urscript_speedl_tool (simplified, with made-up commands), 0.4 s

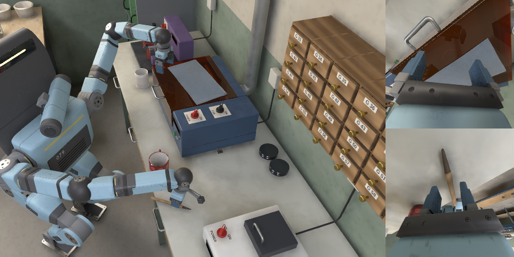R -57 1308 918, -16 98 5, -31 0 -95, 42. L -137 1073 1599, 0 100 0, 45 0 90, 94. Camera 2205, 1 69 72, 100 -1 0

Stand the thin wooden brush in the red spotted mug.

right: speedl(in_tool([0.003, 0.002, 0.006, 0.00, 0.00, 0.00]), a=5)
right: rq_move(141)
left: speedl(in_tool([0.000, 0.000, 0.000, 0.00, 0.00, 0.00]), a=5)
left: rq_move(0)
